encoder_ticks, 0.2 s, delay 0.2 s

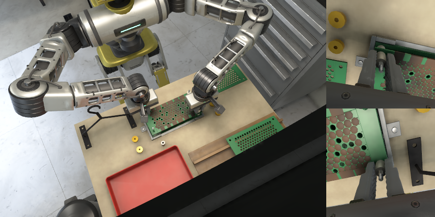R joints 112 25 -116 122 99 -66 90, 329 -68 52, 0 0 -100, 0 -100 0, 15. L joints 93 39 -97 109 90 -84 70, 411 131 51, 0 0 -100, 0 -100 0, 15. Torso joints 349. Base. Camera 705 -120 850, -41 14 -90, 43 90 -5
3323,2333,724,3434,3177,1298,3076,15,3107,2491,940,3290,3076,1094,2843,15,349,0,0,2048

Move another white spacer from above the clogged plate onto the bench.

3348,2341,743,3436,3213,1279,3063,0,3124,2493,954,3292,3097,1075,2842,0,350,0,0,2048
